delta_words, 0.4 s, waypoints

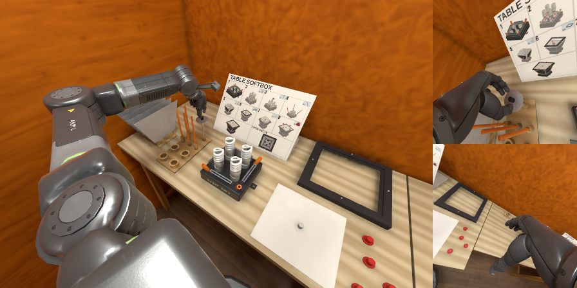R 456 187 -4, 0 100 0, 72 0 69, 96, tips 15 -12 123, 21 106 124, 4 106 125, -13 107 122, -28 104 102. L -78 423 648, 1 100 0, -15 0 -99, 28, tips 15 -25 124, 24 -68 125, 6 -68 126, -10 -40 66, -22 -39 60. Base. Head 46 42. Camera 1400, -2 69 72, 100 2 0

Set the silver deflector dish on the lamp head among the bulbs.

R right 0 L down 19 ccw 2 close 1t500500500i500501500m500500499r500500501l500500499 B500500500
